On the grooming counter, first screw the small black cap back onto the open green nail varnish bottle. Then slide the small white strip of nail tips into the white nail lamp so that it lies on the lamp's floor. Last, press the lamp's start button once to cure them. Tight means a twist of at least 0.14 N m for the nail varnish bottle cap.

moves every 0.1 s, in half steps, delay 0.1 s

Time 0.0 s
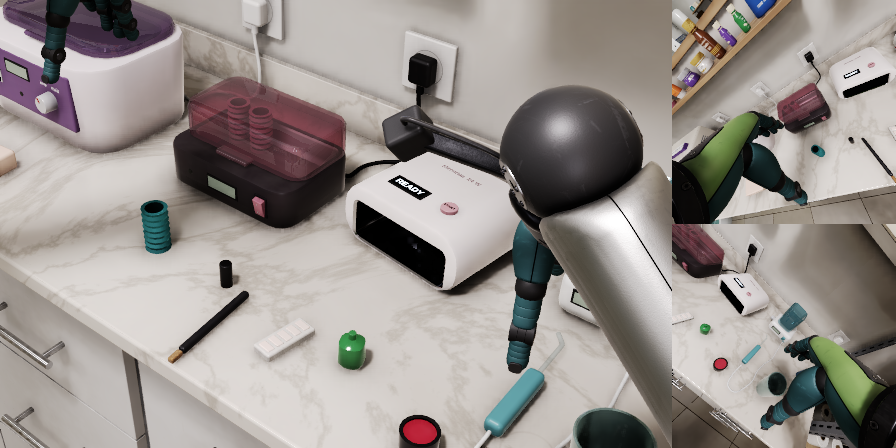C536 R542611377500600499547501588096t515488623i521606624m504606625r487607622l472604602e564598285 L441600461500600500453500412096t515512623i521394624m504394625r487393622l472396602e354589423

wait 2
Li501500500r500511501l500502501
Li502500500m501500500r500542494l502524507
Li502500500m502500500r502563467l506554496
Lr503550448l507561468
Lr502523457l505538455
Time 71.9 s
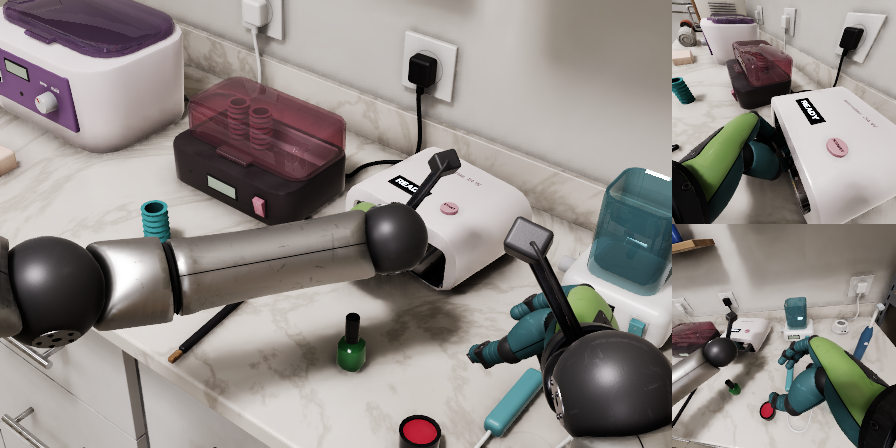C536 R539631389453571553574500567045t515517625i524577625m507577625r490540566l479539560e551624266 L525670470546579541567500426000t515463624i516444625m506456574r490460566l479461560e442627398

L469488469e452532503
L462470465499502502500e443532509
L467450469497508503500e451520512
L488430476495512507500e475502516
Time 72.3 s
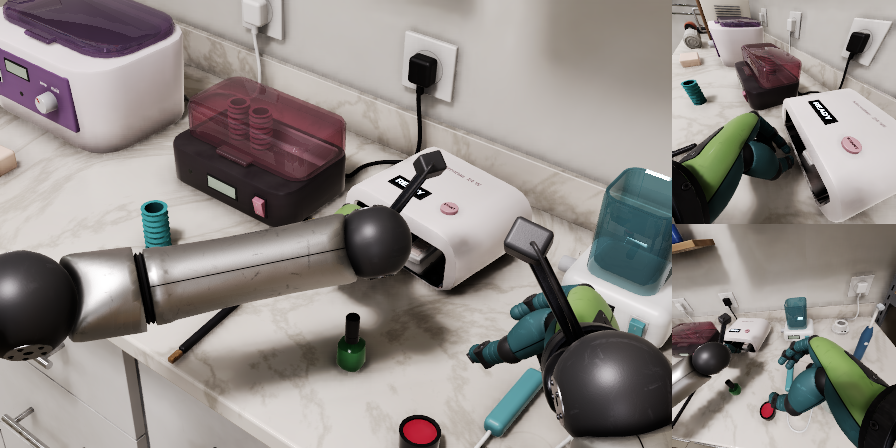C536 R539631389453570553574500567045t515517625i524577625m507577625r490540566l479539560e551624266 L519666464546579540566500425000t515463624i516444625m506456574r490460566l479461560e431633399

L509416488495512507500e503480520
L535414502495512507500e532460523
L553424513493514508500
L568444525493514508500
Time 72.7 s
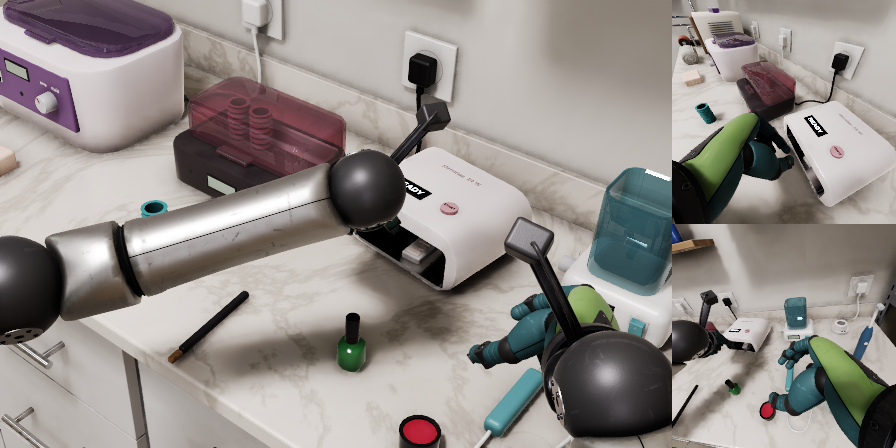C536 R539631389453571553574500567045t515517625i524577625m507577625r490540566l479539560e551624266 L521650462545582534560501420000t515463624i516444625m506456574r490460566l479461560e433628402

L575468532495514507500
L567488533496510505500
L552502528497508503500e549440499
L528504517e525464503
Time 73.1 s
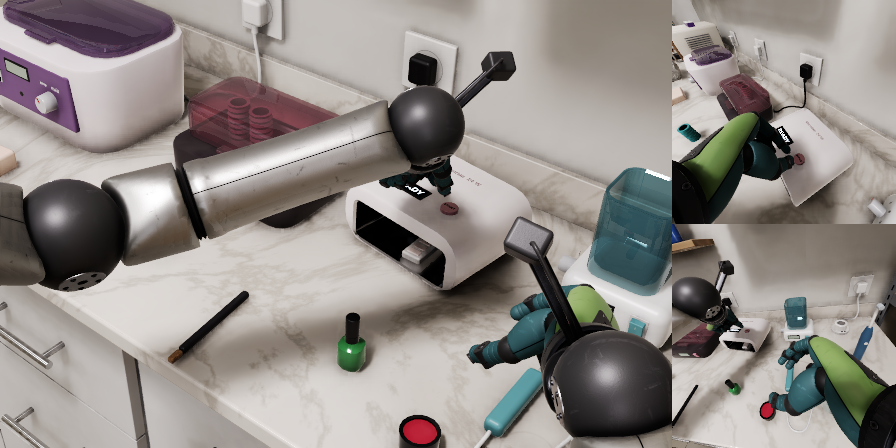C536 R539631389453571553574500567045t515517625i524577625m507577625r490540566l479539560e551624266 L537642468543587526551500414000t515463624i516444625m506456574r490460566l479461560e450611403

hold
hold
hold
hold
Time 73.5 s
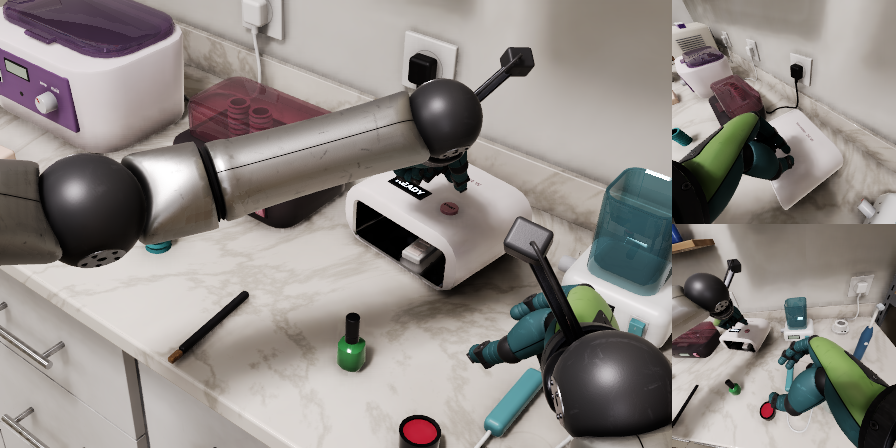C536 R539631389453571553574500567045t515517625i524577625m507577625r490540566l479539560e551624266 L539643469543587525550500413000t515463624i516444625m506456574r490460566l479461560e451609404

hold
L499522502e497500501
L499542502e497500503
L499538502e497500503
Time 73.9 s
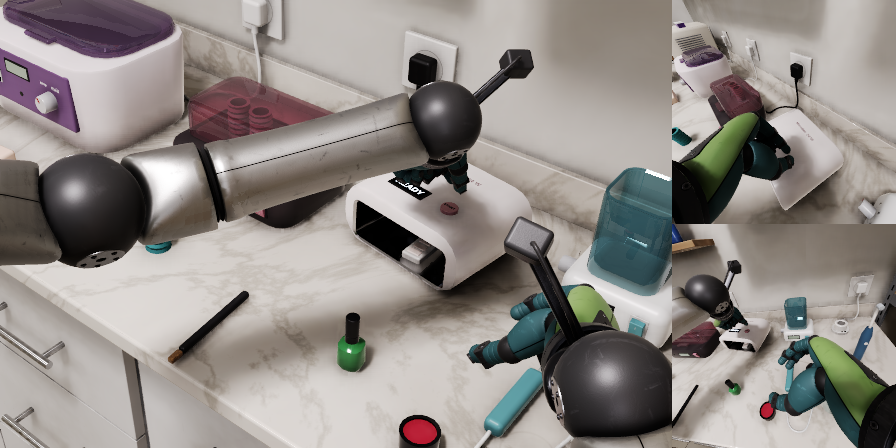C536 R539631389453571553574500567045t515517625i524577625m507577625r490540566l479539560e551624266 L539646470543587525550500413000t515463624i516444625m506456574r490460566l479461560e451609404

L500524500e499498502
L500518500e499498502
L500516500e499498502
L500512500
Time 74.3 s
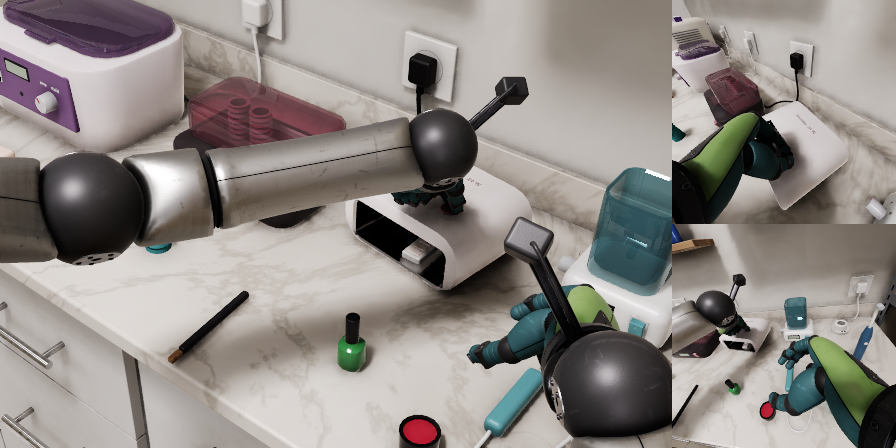C536 R539631389453571553574500567045t515517625i524577625m507577625r490540566l479539560e551624266 L539651470543586525550500413000t515463624i516445625m506456574r490460566l479461560e451609404

hold
hold
L501488498t500503500i499495501
L498466495t500508500i498488500
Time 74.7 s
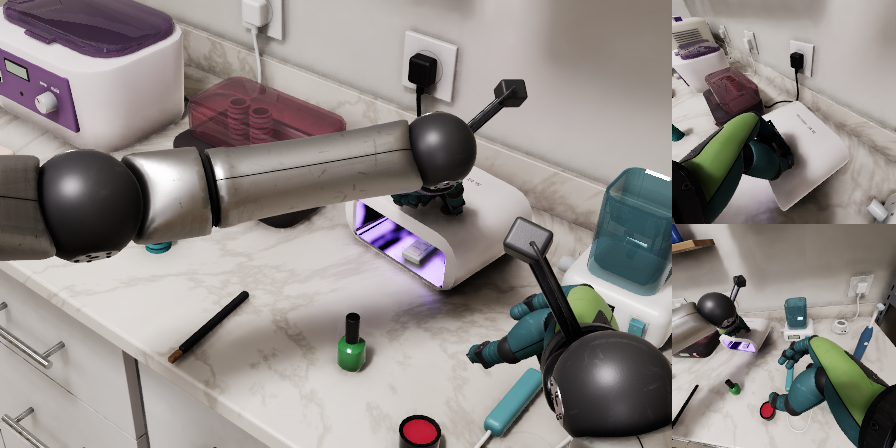C536 R539631389453571553574500567045t515517625i524577625m507577625r490540566l479539560e551624266 L539651470543586525550500413000t515463624i516445625m506456574r490460566l479461560e450609405

L482450485t500514500i498482500
L464446472t500515500i499484500
L450450458i500491500
L445454452
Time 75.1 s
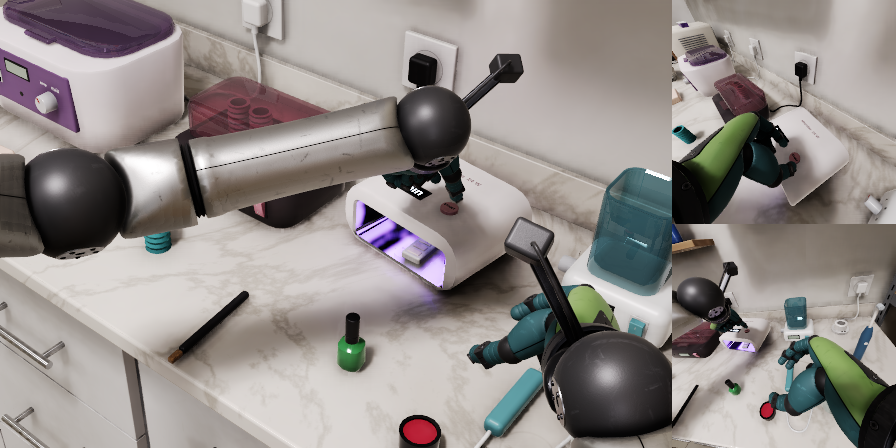C536 R539631389453570553574500567045t515517625i524577625m507577625r490540566l479539560e551624266 L534641465543586525550500413021t515477624i515426626m506456574r490460566l479461560e442613409

L451460459e453518519
L462470469e467508515
L479484482
hold
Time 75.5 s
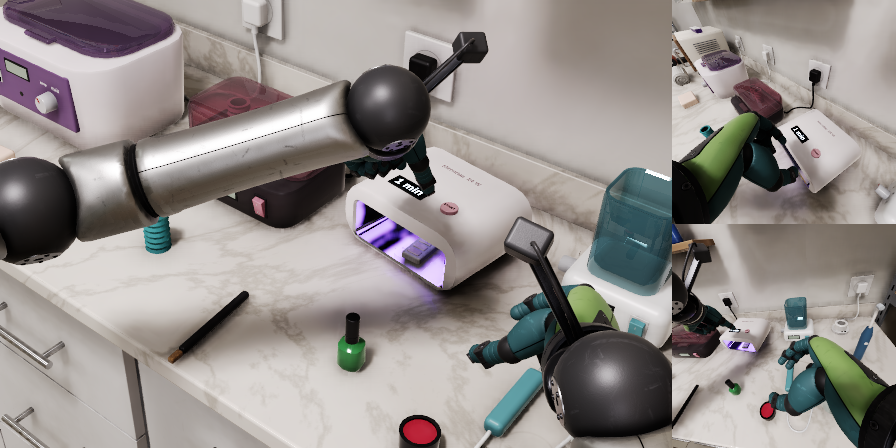C536 R539631389453570553574500567045t515517625i524577625m507577625r490540566l479539560e551624266 L525633458543586525550500413024t515480624i515426625m506456574r490460566l479461560e435616412

hold
hold
hold
hold
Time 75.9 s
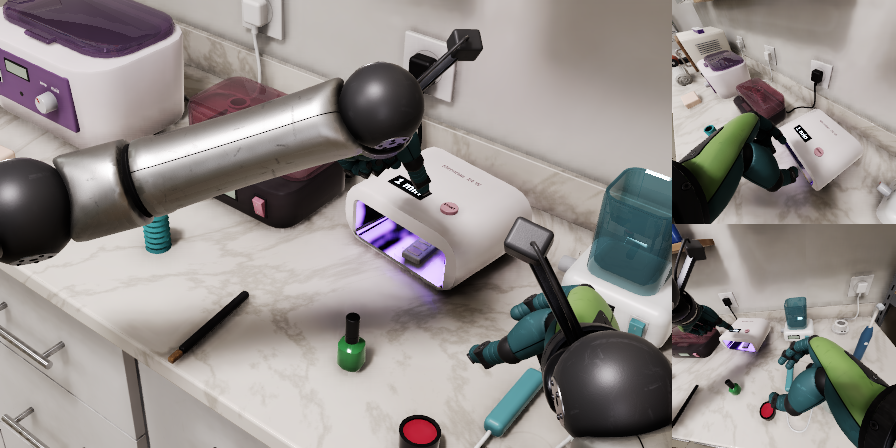C536 R539631389453571553574500567045t515517625i524577625m507577625r490540566l479539560e551624266 L524633457543587525550500413024t515480624i515426625m506456574r490460566l479461560e434616412

hold
hold
hold
hold
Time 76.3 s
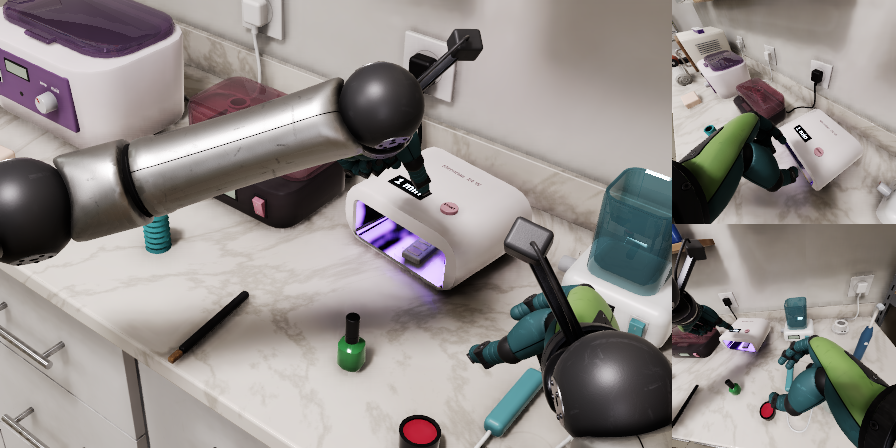C536 R539631389453571553574500567045t515517625i524577625m507577625r490540566l479539560e551624266 L524633457543587525550500413024t515480624i515426625m506456574r490460566l479461560e434616412

hold
hold
hold
hold
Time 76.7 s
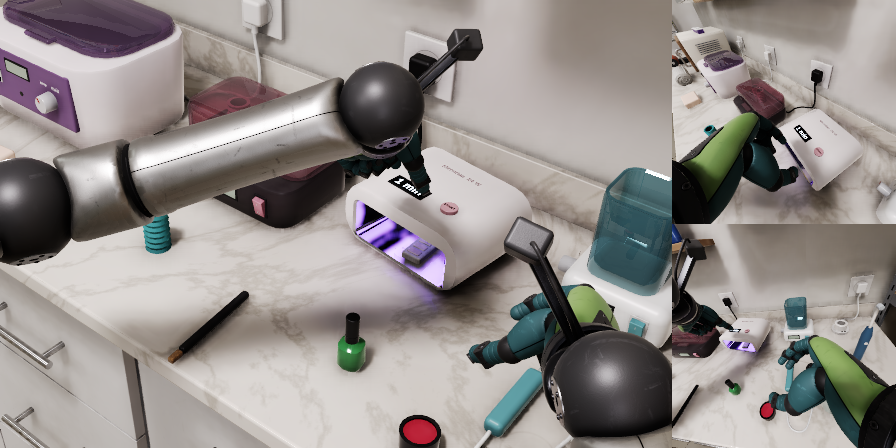C536 R539631389453571553574500567045t515517625i524577625m507577625r490540566l479539560e551624266 L524633457543587525550500413024t515480624i515426625m506456574r490460566l479461560e434616412

done
